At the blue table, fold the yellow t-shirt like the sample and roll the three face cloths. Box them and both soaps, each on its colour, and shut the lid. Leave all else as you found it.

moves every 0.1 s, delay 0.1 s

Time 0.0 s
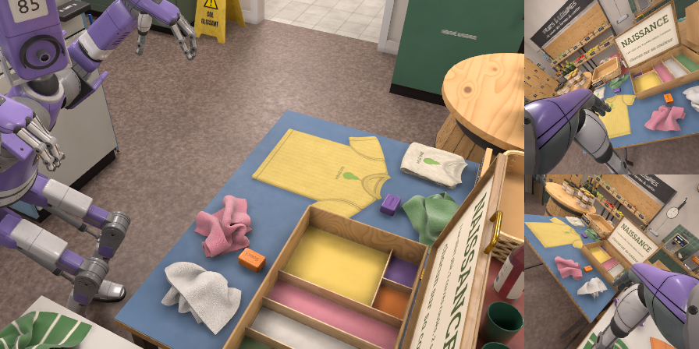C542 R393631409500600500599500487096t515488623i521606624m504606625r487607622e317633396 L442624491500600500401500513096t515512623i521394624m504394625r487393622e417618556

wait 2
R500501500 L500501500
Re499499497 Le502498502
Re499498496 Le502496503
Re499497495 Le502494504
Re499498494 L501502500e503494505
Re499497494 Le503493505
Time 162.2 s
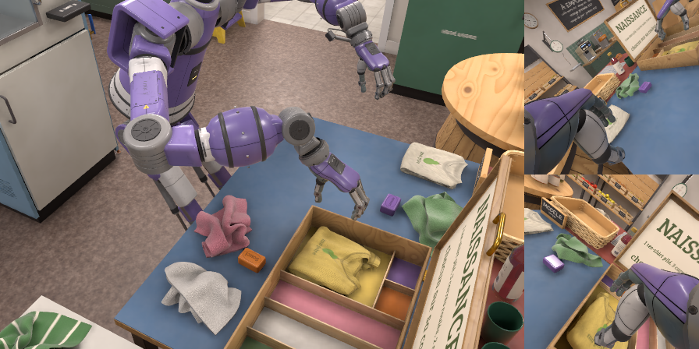C542 R540685437501600500593499464072t515503624i521590626m504590625r488591622e442645434 L576681548510598485445518581046t515484624i521423626m504422625r487422622e532641646

R500471500499500500500e502493510 L501471500e495491496
R500476500e502491510 L500476500e494489496
R500481500e502491511 L499480500e493490496
R499490500500500501500e502494513 L499489500e492494495
R499500501501500501500e502502512 L500499500501500501500e493502495
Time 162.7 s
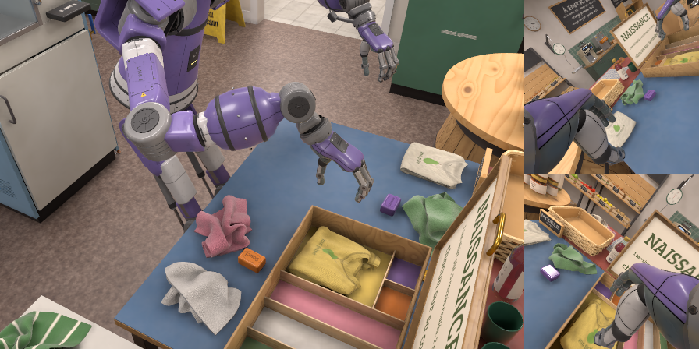C542 R540672437501600500593499464072t515503624i521590626m504590625r488591622e443640440 L576667548510598485445518582046t515484624i521423626m504422625r487422622e529636643

R499504501e502506508 L500504500e496505496
R500505500500500501500
hold
hold
R493499499500500499500 L493501495500501500500
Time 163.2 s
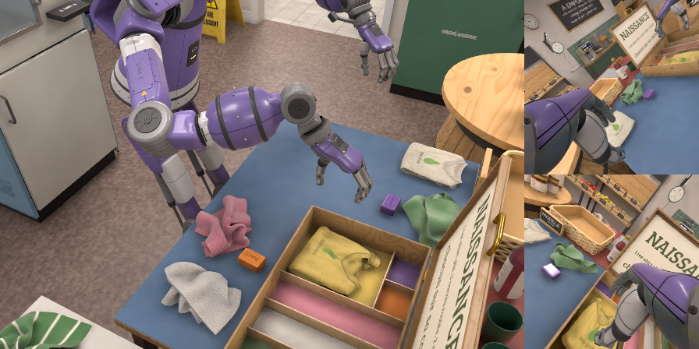C542 R540673437500600500593500464073t515503624i521590626m504590625r488591622e444642443 L576668548509599486445517582046t515484624i521423626m504422625r487422622e528637642

R486500497499500498500t500502500i500498500m500498500r500499500 L486505489500503500500m500501500
R478502494499500497500t500506500 L477508481501504500500
R474503493499499496500t500503500m500498500r500498500 L471510477501505500500t500499500r500501500
R470504493499499496500t500505500i500498500m500498500r500498500 L468512475501506501500
R469505493499499496500t500501500m500498500r500498500 L467513474501506501500i500501500
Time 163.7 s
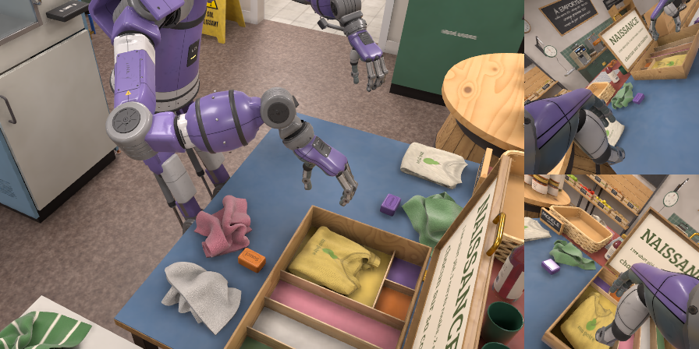C542 R530674434505600498594495465067t515507624i521589626m504588625r488589622e433641441 L566672540508599486450516585046t515484624i521423626m504423625r487422622e529640639

R470505494499499496500t500503500m500499500r500498500 L467512474502506501500
R470506495498499496500t500509500i500496500m500497500r500497500 L466512473502506500500t500499500
R470507496498499496500t500501500i501500500m500499500 L467512473501506500500m500501500
R470508497499500496500t500506500i500496500m500497500r500497500 L466513473501506501500i500501500r500501500
R471507498499500496500t500496500i500498500 L467513474501506501500
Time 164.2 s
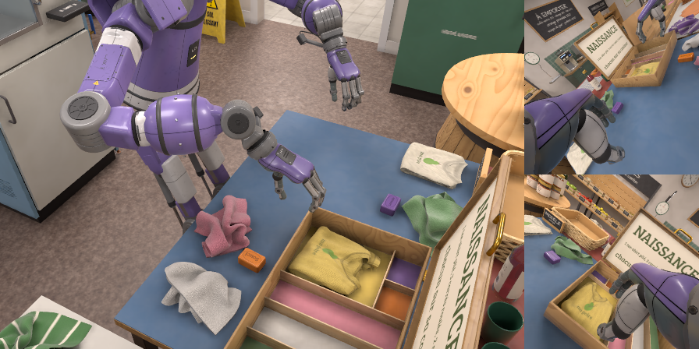C542 R514678431513599495593486466057t515513624i521585626m504585625r488585622e409632439 L547679525505599488460513591044t515483624i521424626m504424625r487423622e530650626

R471508499499499496500t500498500m500497500r500498500 L466513474501506501500
R472508500499499496500i500499500 L467512474501506500500
R472508502499499496500t500501500i500498500m500498500r500498500 L467513473501507500500t500499500i500501500r500501500e499512472
R473509504499499496500t500506500i500497500r500498500 L467513474501506500500m500501500
R473510506498499496500t500502500i500498500m500498500r500498500 L467513474501506501500
